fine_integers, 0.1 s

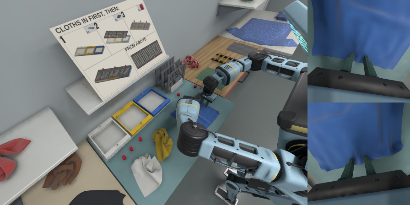R 513 -70 14, 0 -1 -100, 100 -5 0, 30. L 523 146 14, 0 1 -100, -100 5 0, 30. Base. Camera 280 601 821, 50 -41 -76, -71 -69 -9
51296,-6966,1360,22735,21596,-91,2962,52328,14618,1355,-21611,22737,164,2968,0,0,0

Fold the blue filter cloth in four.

51301,-6990,1156,22744,21600,-109,2964,52314,14716,1155,-21647,22776,230,2956,-16,17,1
